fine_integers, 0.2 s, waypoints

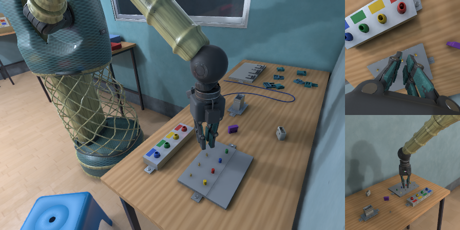R 848 -582 71, 0 0 -100, 89 46 0, 14. Camera 889 -1018 465, -25 78 -57, 96 25 -7
84805,-58202,7121,-16280,-26820,27,1436

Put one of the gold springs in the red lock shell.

87157,-56876,6053,-17160,-26300,1,1436
